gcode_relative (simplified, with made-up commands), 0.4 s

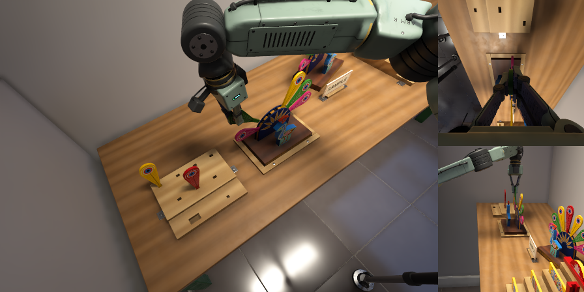R 782 32 191, -6 -22 -97, 97 -24 -1, 5. Base. Camera 541 300 602, 44 -35 -83, -72 -68 -9

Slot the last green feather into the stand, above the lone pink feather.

G91 G1 X-0.1 Y-6.9 Z-12.4 A-1.0 B0.0 C0.0 S0.0
